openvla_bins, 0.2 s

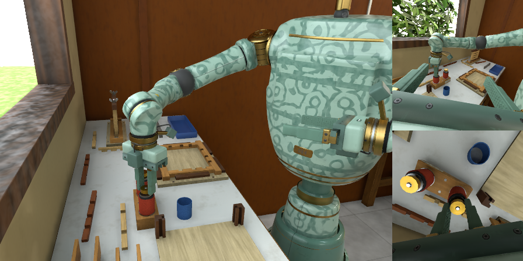R -131 148 772, -2 93 36, 84 21 -51, 28. L 212 -12 607, -81 -16 56, 58 -19 79, 110. Base. Camera 527, 2 -93 -36

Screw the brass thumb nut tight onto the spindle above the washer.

128 128 128 129 128 128 98 128 128 128 128 128 128 255 128 128 128
